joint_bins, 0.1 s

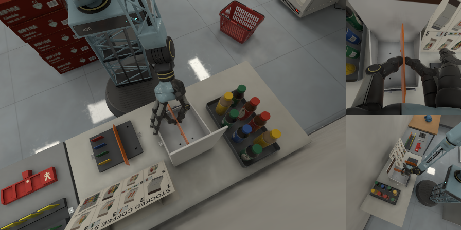R joints -18 34 12 131 46 -30 57, 657 232 216, 63 2 -78, 13 -99 8, 0, tips 0 -11 175, 30 99 175, 0 9 177, -30 99 175. Torso joints 593. Base. Camera 913 184 902, -38 5 -93, 24 97 -4

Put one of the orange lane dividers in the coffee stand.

124 134 129 123 132 125 128 0 128 128 128 128 128 128 128 128 128 128 128 128 128 128 128 128
